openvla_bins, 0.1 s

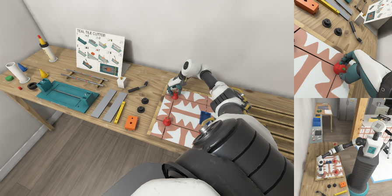R 185 -28 880, 25 70 67, -87 -13 47, 21, tips 8 28 123, 25 63 125, 6 66 124, -10 43 56, -22 41 51. Base. Head -40 50. Camera 707, 0 -64 -77

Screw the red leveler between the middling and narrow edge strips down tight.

128 128 128 128 131 132 17 129 128 128 128 128 128 128 128 128 128 128 128 128 128 128 128 128 128 128 128
